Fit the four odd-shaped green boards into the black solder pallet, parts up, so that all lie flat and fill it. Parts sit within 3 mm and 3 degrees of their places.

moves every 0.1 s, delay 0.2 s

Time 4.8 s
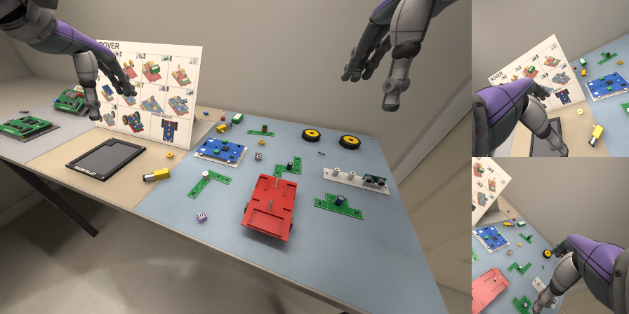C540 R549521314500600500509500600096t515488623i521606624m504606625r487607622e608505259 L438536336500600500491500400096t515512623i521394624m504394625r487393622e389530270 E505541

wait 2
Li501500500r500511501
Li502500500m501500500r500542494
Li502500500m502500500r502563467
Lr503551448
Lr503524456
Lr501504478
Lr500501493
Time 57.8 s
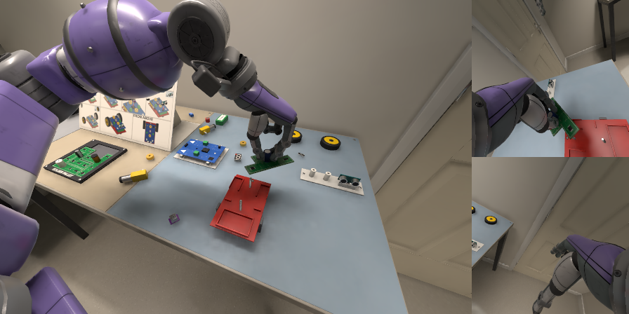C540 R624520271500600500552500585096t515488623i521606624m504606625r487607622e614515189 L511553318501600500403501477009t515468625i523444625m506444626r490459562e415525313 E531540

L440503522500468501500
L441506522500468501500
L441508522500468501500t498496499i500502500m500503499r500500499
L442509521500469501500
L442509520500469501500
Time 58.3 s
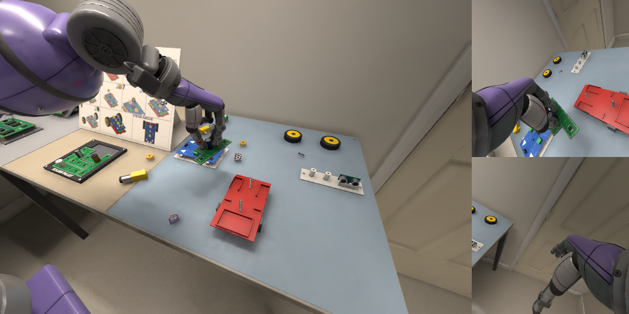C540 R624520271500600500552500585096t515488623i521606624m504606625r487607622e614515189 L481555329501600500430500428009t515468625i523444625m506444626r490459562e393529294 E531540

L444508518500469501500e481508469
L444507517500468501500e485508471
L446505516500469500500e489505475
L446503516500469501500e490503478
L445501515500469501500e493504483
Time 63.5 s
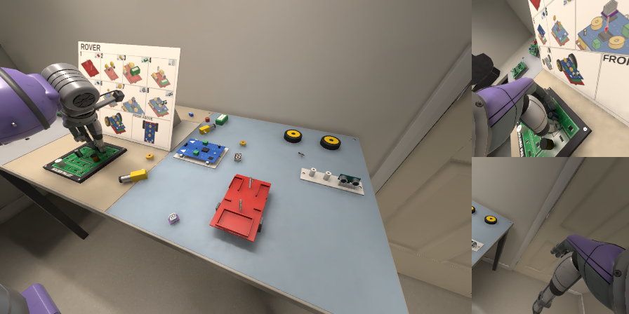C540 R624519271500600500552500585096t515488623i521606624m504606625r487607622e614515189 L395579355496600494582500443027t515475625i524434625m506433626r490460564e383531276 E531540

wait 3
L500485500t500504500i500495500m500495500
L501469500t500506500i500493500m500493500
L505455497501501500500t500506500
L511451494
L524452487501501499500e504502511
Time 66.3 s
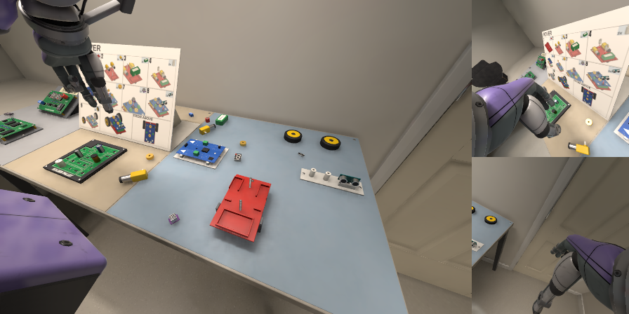C540 R624520271500600500552500585096t515488623i521606624m504606625r487607622e614515189 L430537337500600500580500439040t515480625i524426625m506426625r490460565e390505279 E531540

hold
hold
hold
hold
hold
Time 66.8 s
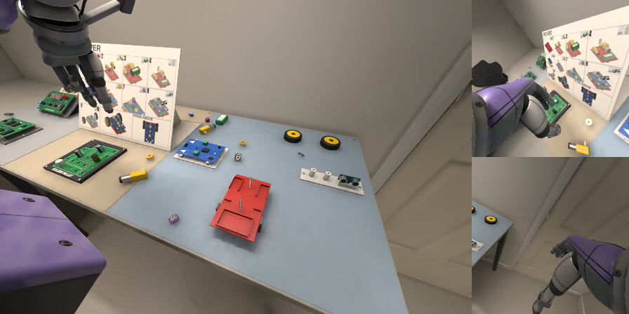C540 R624520271500600500552500585096t515488623i521606624m504606625r487607622e614515189 L430537337500600500580500439040t515480625i524426625m506426625r490460565e390505279 E531540

done
